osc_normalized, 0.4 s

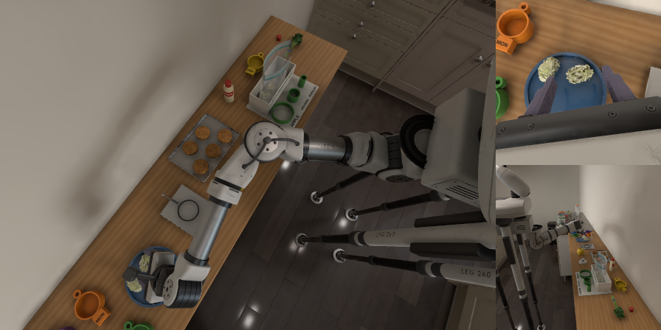R 741 523 990, 65 15 -75, 34 -94 10, 70. Base. Camera 527 347 1700, 10 -30 -95, -91 -41 3

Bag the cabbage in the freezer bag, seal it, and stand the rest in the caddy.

[0.100, 0.016, -0.216, -0.002, -0.001, 0.049, -0.20, 0.000, 0.000, 0.000]
